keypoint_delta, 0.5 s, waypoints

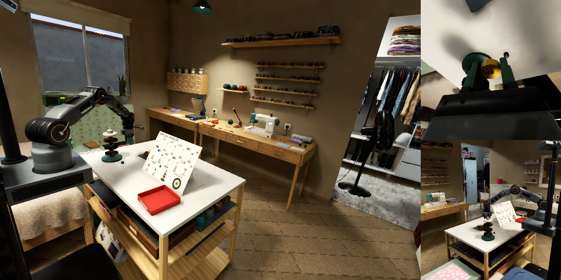R -580 495 1359, 0 100 0, 64 0 -77, 35. Base. Camera 1428, 3 31 95, 100 -8 0

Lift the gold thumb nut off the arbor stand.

R515615500525500475475500525
